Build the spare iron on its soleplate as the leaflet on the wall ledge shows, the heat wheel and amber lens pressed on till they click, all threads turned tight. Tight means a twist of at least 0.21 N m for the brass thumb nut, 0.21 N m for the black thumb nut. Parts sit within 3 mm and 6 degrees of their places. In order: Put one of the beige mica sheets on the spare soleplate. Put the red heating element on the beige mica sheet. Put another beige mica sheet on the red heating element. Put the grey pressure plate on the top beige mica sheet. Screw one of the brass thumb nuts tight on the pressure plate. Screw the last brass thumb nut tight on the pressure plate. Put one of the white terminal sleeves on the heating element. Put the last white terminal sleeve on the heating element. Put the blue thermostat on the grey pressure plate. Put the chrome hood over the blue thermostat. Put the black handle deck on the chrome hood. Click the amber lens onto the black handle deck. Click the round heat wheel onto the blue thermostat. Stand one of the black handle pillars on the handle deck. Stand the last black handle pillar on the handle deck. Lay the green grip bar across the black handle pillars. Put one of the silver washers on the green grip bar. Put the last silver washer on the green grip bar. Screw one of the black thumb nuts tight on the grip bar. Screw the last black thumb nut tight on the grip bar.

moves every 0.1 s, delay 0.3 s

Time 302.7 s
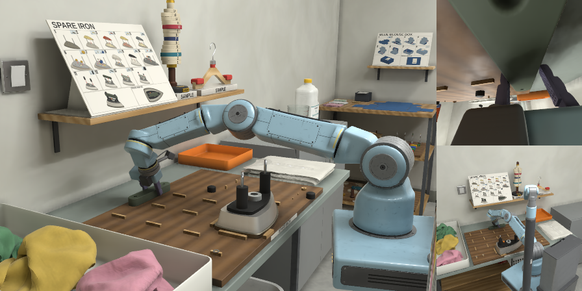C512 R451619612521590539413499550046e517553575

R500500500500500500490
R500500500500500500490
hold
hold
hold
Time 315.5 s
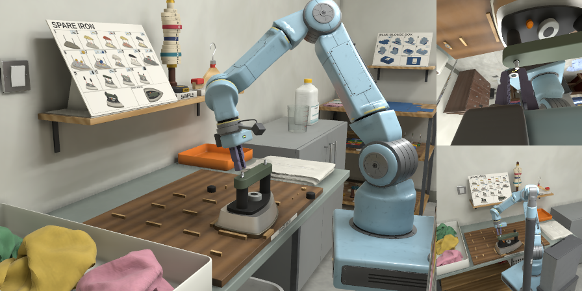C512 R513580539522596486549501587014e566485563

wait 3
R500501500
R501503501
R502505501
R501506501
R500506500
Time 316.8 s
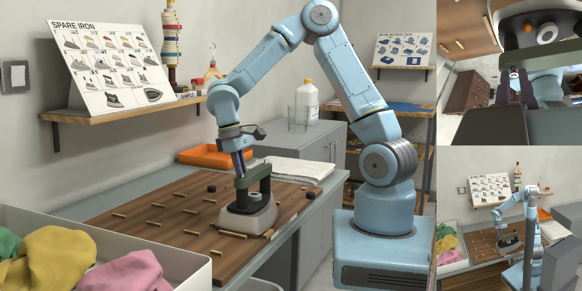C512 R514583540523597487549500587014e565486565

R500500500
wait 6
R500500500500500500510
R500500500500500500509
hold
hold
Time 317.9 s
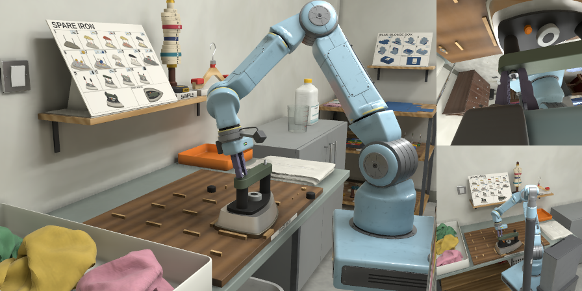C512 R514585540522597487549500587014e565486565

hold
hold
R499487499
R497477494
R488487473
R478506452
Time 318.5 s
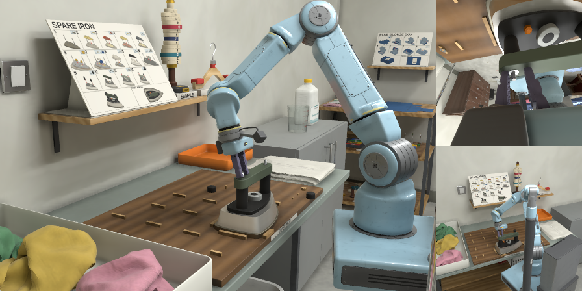C512 R514584540522597487549500587023e565486565

R476522449501500499500
R480531455e456524490
R481536461500501500500
R481538462
R481538462
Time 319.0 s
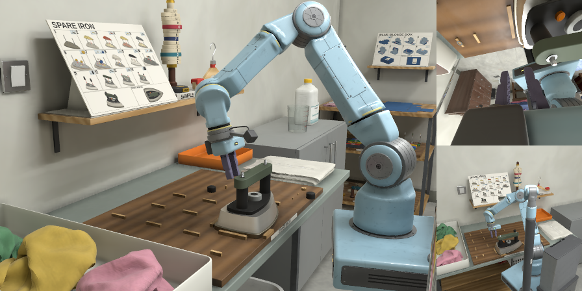C512 R506583523523597487549500587024e556489558

R482537463
R482536464
R482535465e468532477
R485530470e474529480
R489521477e483521483
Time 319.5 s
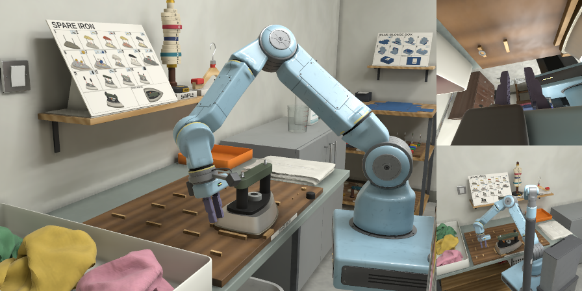C512 R496601504523596487550500587024e533504549

R494510487e492511490
hold
R500500501
hold
hold
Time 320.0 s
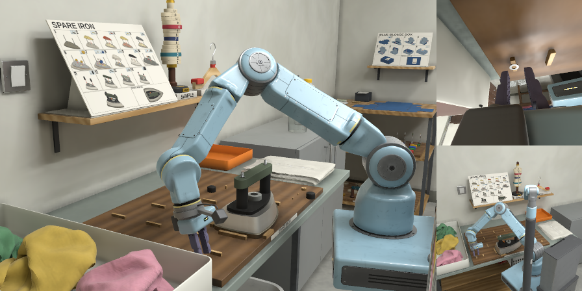C512 R488617488523597487550500587024e521517539

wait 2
R501503500
R501507501
R501508500
R500507500
R500505500
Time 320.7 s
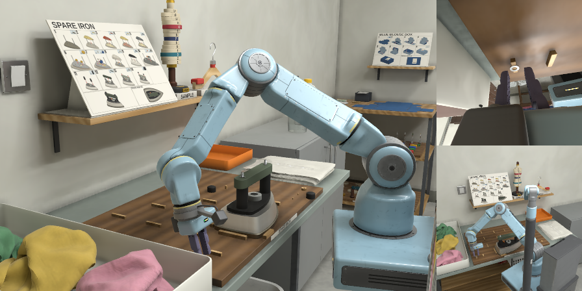C512 R488618488523597487550500587024e521517540

R500503501501500500488
hold
R501500500
hold
hold
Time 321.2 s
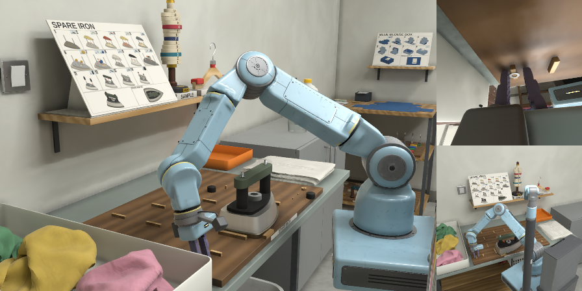C512 R488621488523597488550499587017e520519539

R500500500500500500495
hold
hold
R500484500
R502467504
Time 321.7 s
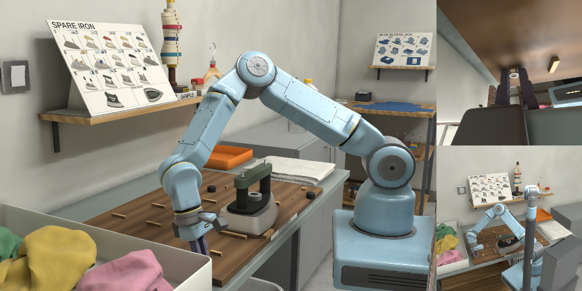C512 R489621488523597488550499587015e520519539

R513457522
R525457540e536462533
R532460545
R535465541
R537470538
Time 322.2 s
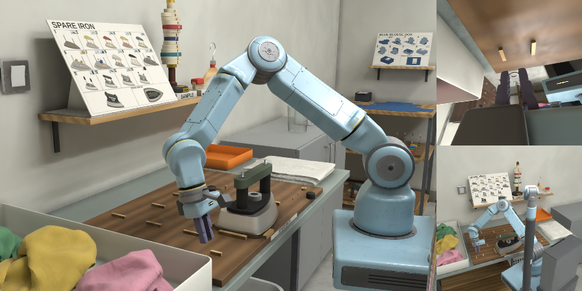C512 R492606495522597488550499587015e527510542

R538472540
R536474544499500500500
R531477547e549477515
R526480552e545482513
R520483555e539487510
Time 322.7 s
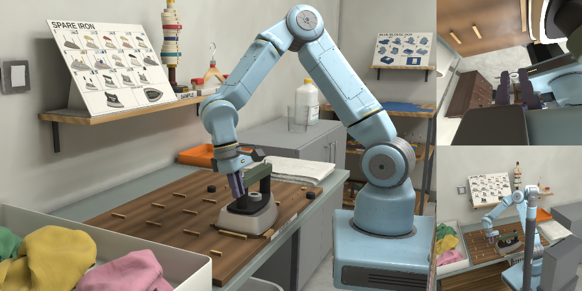C512 R512589517522597488550499587015e552490556

R515487558e532492510
R511490560e525496512
R511494560e520498513
R514498557e517500513
R516502547e514501512
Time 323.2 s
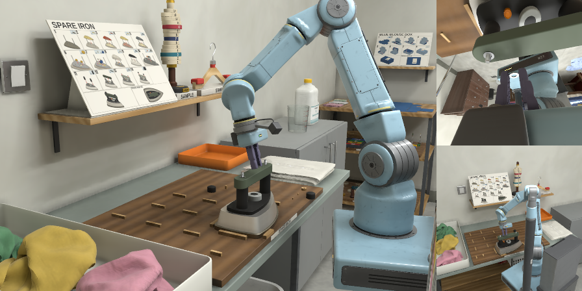C512 R525579546522597487550500587015e576481562

R514504535
R509504519
hold
hold
hold
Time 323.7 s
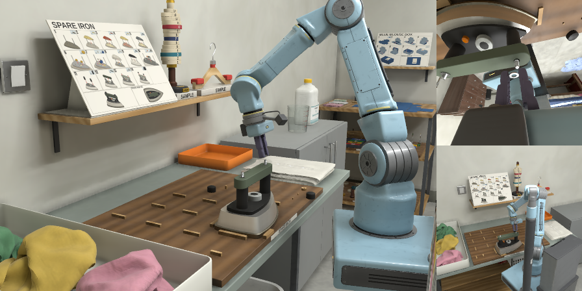C512 R532579572523597487550500586015e585481568

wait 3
R500501500
R500503500
R500505500
R501506500
R501506500
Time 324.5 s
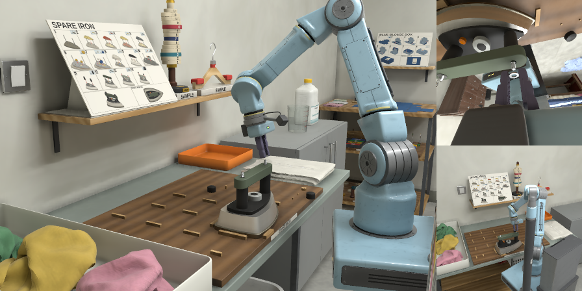C512 R533580572523597488550499587015e585481569

R500506499
R500506500
R500506500
R500498500
hold
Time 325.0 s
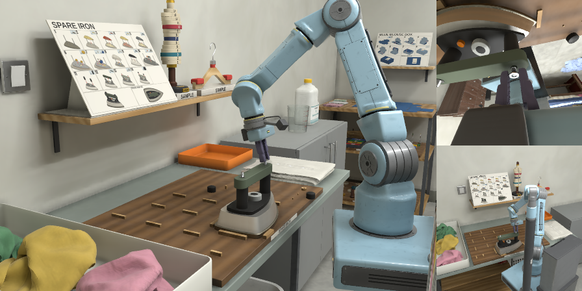C512 R533583572523597488550499587015e584482570

hold
hold
hold
hold
hold
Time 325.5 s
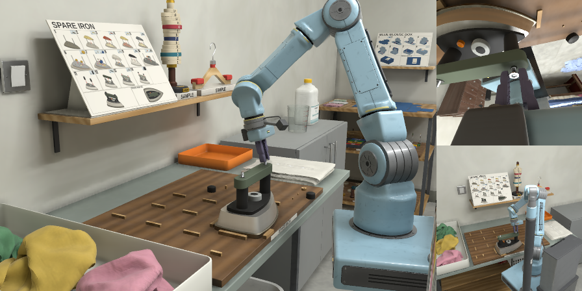C512 R533583572523597488550499587015e584482570

R499501499
R500501499
hold
R501500500
hold
R500500501
hold
R499501501
hold
R499500500
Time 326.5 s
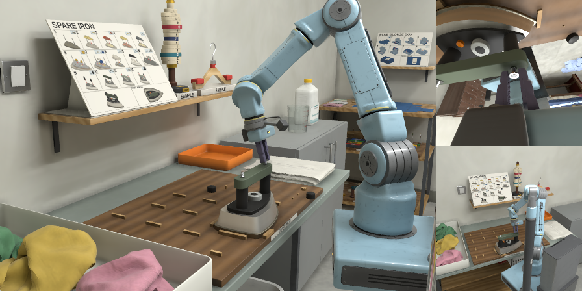C512 R533583572523597488550499587015e584482570

R499500499
hold
R499500499
R500500499
R500500500
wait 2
R500501500
R500504500
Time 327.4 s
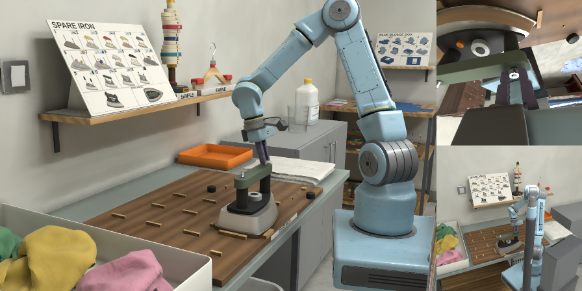C512 R533583572523597488550499587015e583482570

R500506500
hold
hold
R500500500
hold
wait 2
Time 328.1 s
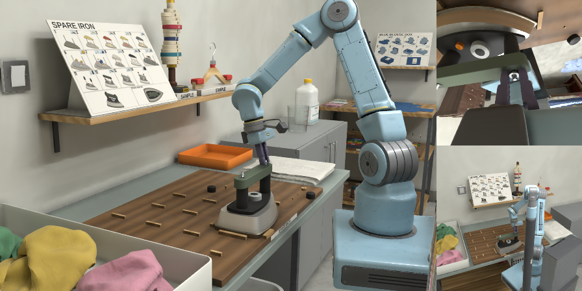C512 R533585572523597488550499587015e583483571

hold
hold
hold
R500500500500500500510
R500500500500500500509
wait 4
R500486499
R503476502
R524490518499500498500
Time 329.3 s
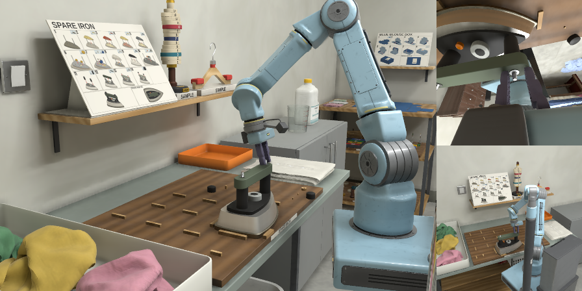C512 R533585572523597488550499587024e583482571

R545513536497500496513
R549529539496500495500
R542536532496500494500e506516536
R537540529496500494500e503521540
R537541528497500495500e503523538
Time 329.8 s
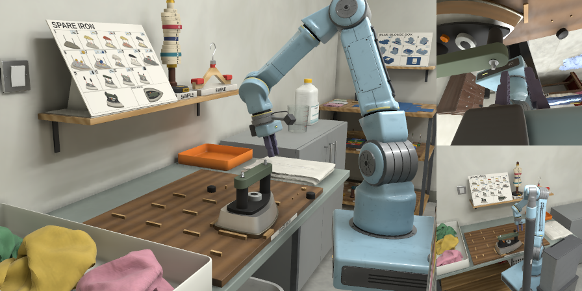C512 R543581579526596486550499587024e589480569

R536540525499499496500e504523533
R534539524499499497500
R528533521499500498500
R520526515
R511515508
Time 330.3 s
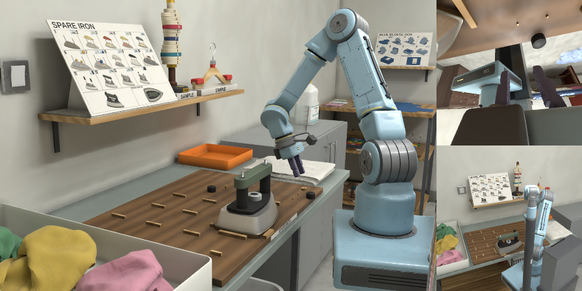C512 R563600594534592480550501587037e592491589

hold
hold
hold
hold
hold
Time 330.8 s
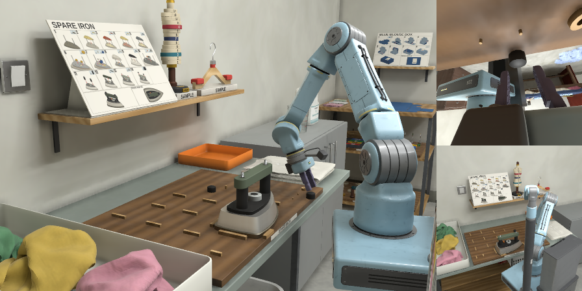C512 R574614602536591479550501587037e594498598

hold
R501506500
R501512500
R500515500
R500514500
R500510501
R500504501501500500463
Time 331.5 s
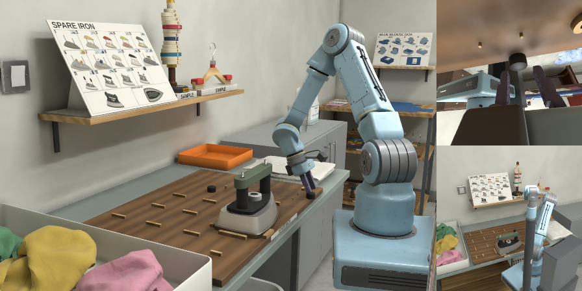C512 R574616602536591479550500587037e593500599

hold
R501500500
hold
hold
hold
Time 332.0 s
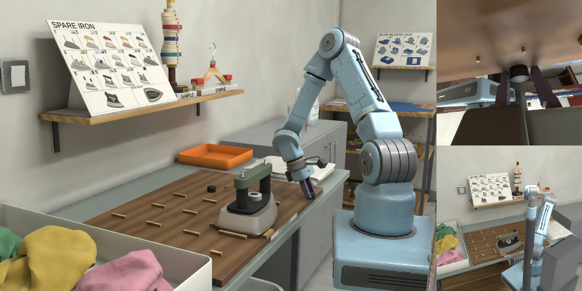C512 R574621602536591479550500587029e591502601

hold
hold
R500486500
R497471497e509481483
R482463480e501476475
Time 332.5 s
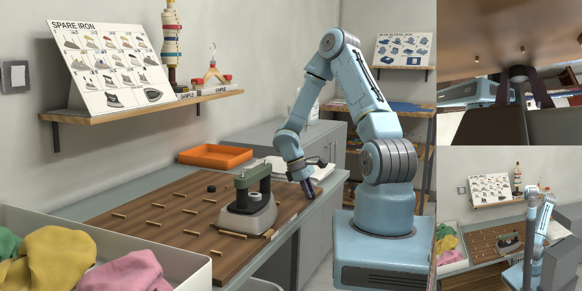C512 R575621602536591480550500587028e591502601

R467461464499500499500e490476469
R464461460
R469462464
R470462466
R469462465
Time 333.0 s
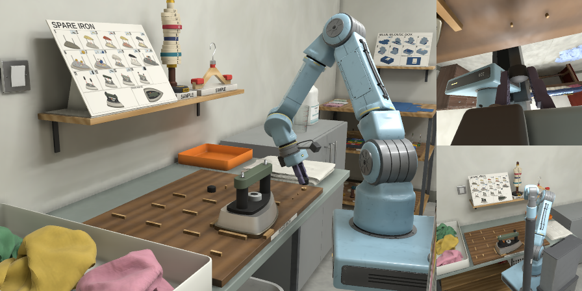C512 R567606594537591480550499587028e591492591

R468464465
R466466465e493491478
R464472464e490496485
R462477462e483500490
R459488461e475505497
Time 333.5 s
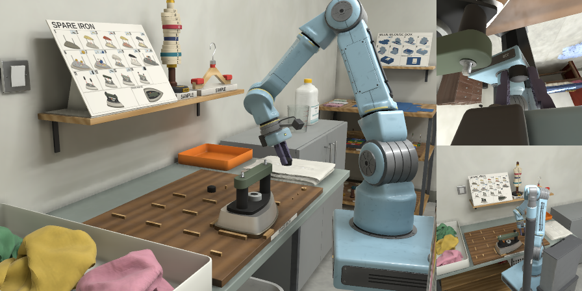C512 R548584573537591479550499587028e587482572

R458498461e467511503
R458504461500500500500e463515503
R460505461e462516501
R466505466
R475505475
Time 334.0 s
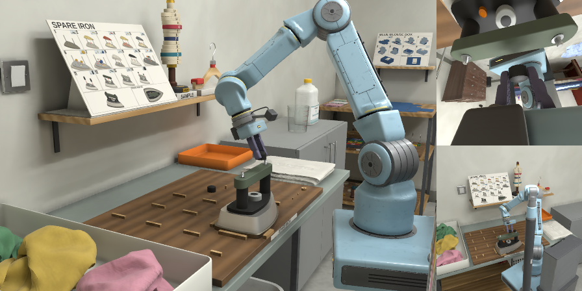C512 R525576552537591479550500587028e576483568

R487503486
hold
R500500500
hold
hold
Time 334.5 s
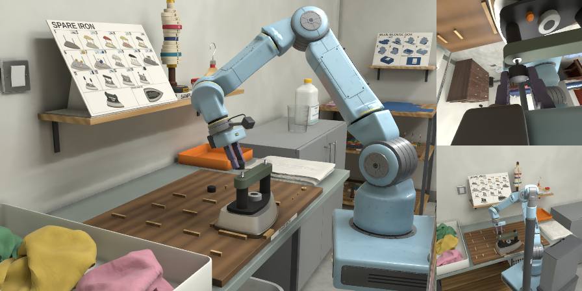C512 R511578538537591479550500587028e560490568

hold
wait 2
R503500500
R505501499
R505501498
R504502499
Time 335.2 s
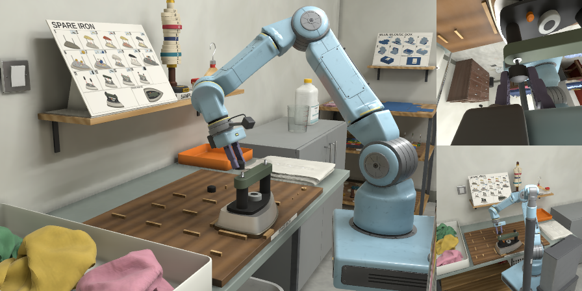C512 R512578539536591479550500587028e560490568

R502504500
R501505500
R500506500
R500506500
R500505500
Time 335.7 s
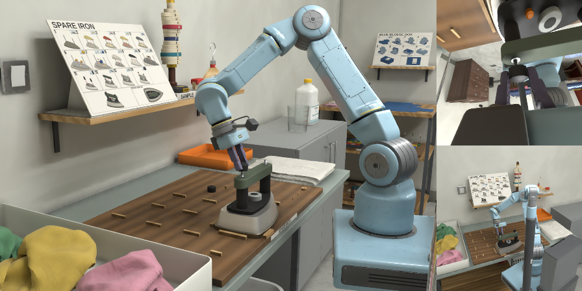C512 R514580538536591479550500587028e561489567

R500498500
hold
hold
hold
hold
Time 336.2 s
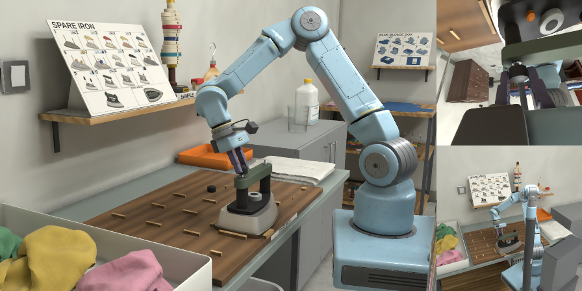C512 R514581538536591479550500587028e560490568

hold
R500498500
R500496500
hold
hold
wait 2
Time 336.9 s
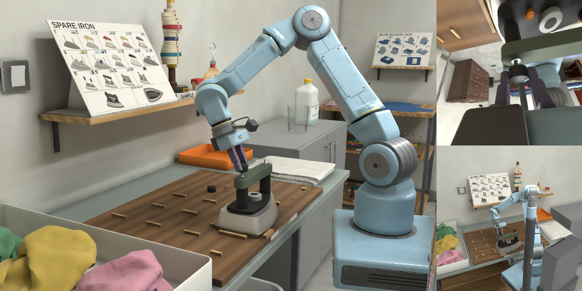C512 R514580538536591479550500587028e561489567

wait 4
R500500500501500501500
R500501500
R500504500
R500506500
R500506500
R500505500
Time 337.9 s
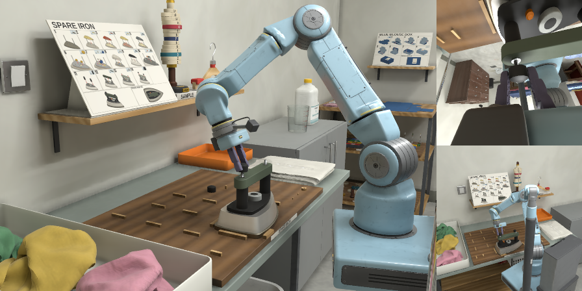C512 R514580538536591480550500587028e561489567

R500505500
hold
R500500500
hold
hold
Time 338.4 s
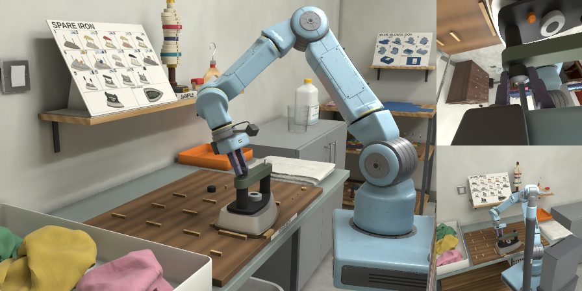C512 R514582538536591480550500587028e560490567

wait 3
R499500501500509500500
R498500501500518500500
R497500502500522500500
R497500502500522500510
R498500502501514500503
R499500502500505500500
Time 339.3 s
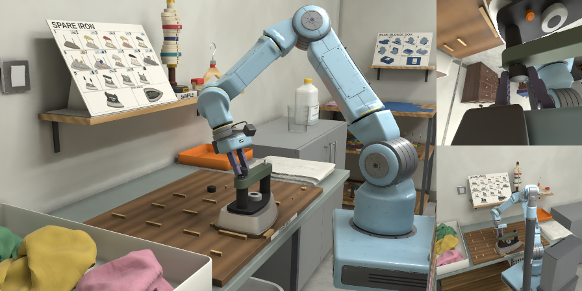C512 R513582538531591474564500577028e561489567

R498500505500501500500
R496500509
R493501506500497500500
R493501499500495500500
R505501486500494500500
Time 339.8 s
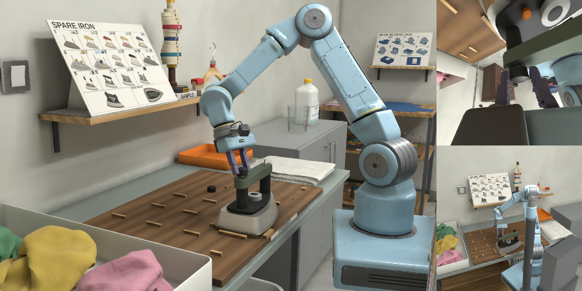C512 R512582539526591469577500564031e563488567

R519501478501494500500
R520501485500494500500e507494495
R510501500499494500500e505499504
R494501516499495500500e496506509
R481501520500495500500e488512511
